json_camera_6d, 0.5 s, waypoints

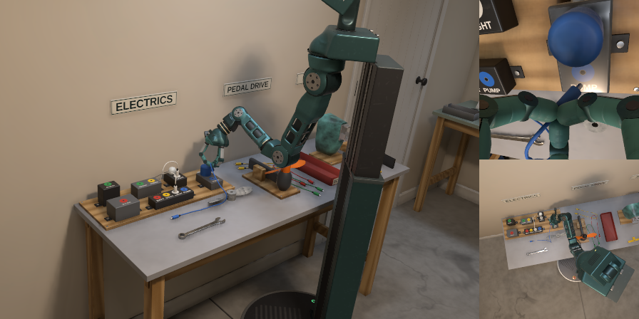R -115 30 2029, -22 97 14, 97 20 13, 1, tips 0 -10 138, 6 3 135, -9 5 138. Base. Camera 1773, 9 -91 -41
{"arm": {"position": [-0.115, 0.030, 2.029], "rotation": [-0.101, -0.163, 0.981, 0.971, 0.199, 0.133], "gripper": 0.001, "thumb": [0.000, -0.010, 0.138], "index": [0.006, 0.003, 0.135], "middle": [-0.009, 0.005, 0.138]}, "base": [0.000, 0.000, 0.000]}

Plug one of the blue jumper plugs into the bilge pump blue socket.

{"arm": {"position": [-0.119, 0.048, 2.042], "rotation": [-0.101, -0.164, 0.981, 0.971, 0.199, 0.133], "gripper": 0.001, "thumb": [0.000, -0.003, 0.133], "index": [0.002, 0.001, 0.132], "middle": [0.001, 0.000, 0.131]}, "base": [0.000, 0.000, 0.000]}
